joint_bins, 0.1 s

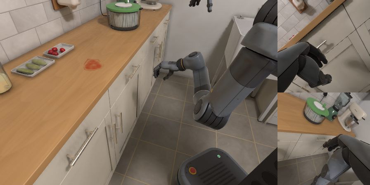R joints 84 45 -54 101 -119 95 -112, 530 17 393, 0 0 -100, 100 0 0, 96, tips 17 -13 122, 29 106 124, 6 107 125, -18 107 121. L joints 1 19 -40 98 -40 -79 87, 519 199 42, 25 19 -95, -74 -60 -31, 31, tips 17 -23 124, 26 -70 125, 6 -71 125, -15 -70 121. Torso joints 670. Camera -120 679 570, 68 -36 -64, -44 -90 3

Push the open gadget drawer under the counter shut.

done
